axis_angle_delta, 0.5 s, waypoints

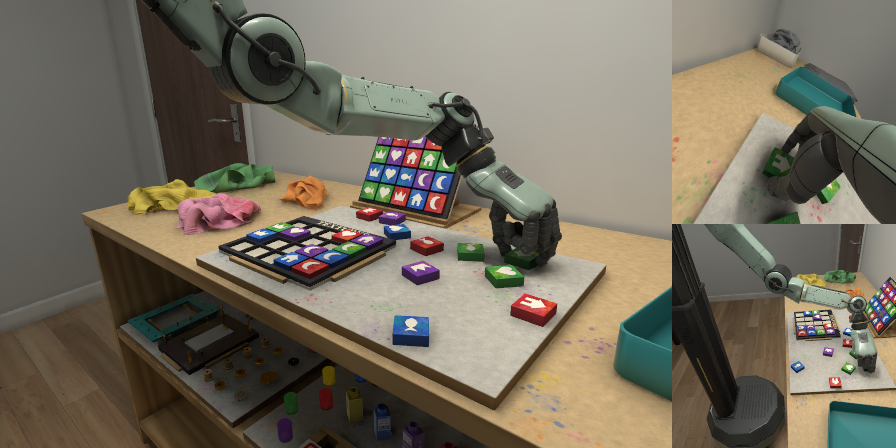R 697 -289 39, 17 -2 -98, -10 -99 0, 26, tips 20 25 149, 20 88 150, 8 53 89, -13 49 79. Base. Camera -26 -542 348, 68 65 -33, 68 -73 -5

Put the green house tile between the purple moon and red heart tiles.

position: -0.1 -0.1 1.3; rotation: 0.04 0.11 -0.99 0.3; gripper: 1.0; thumb: 0.0 0.7 -0.1; index: 0.0 -0.6 -0.1; middle: 0.0 0.0 -0.6; ring: 0.0 0.0 -0.5
base: 0.0 0.0 0.0
